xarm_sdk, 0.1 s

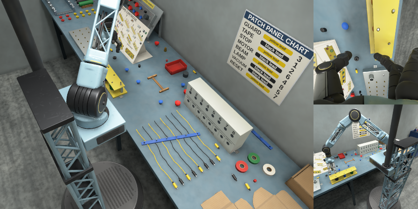R 462 609 158, -1 0 -100, -98 21 1, 64, tips 0 -53 177, 30 125 157, 0 34 178, -30 124 157. Base. Camera -128 -698 1228, 41 51 -76, 82 -57 6
arm.set_servo_cartesian([461.7, 608.6, 158.2, 179.6, -0.2, -102.3])
arm.set_gripper_position(355)
arm.move_thumb(0.0, -52.9, 176.5)
arm.move_index(30.3, 124.9, 156.9)
arm.move_middle(0.0, 34.0, 178.3)
arm.move_ring(-30.3, 124.4, 157.1)
base.move(0.0, 0.0, 0.0)

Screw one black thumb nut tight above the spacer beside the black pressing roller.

arm.set_servo_cartesian([478.5, 630.1, 156.3, 179.8, 0.2, -104.3])
arm.set_gripper_position(289)
arm.move_thumb(0.0, -42.4, 176.5)
arm.move_index(30.3, 124.1, 157.0)
arm.move_middle(0.0, 30.9, 178.3)
arm.move_ring(-30.3, 124.7, 157.5)
base.move(0.1, 0.0, 0.0)
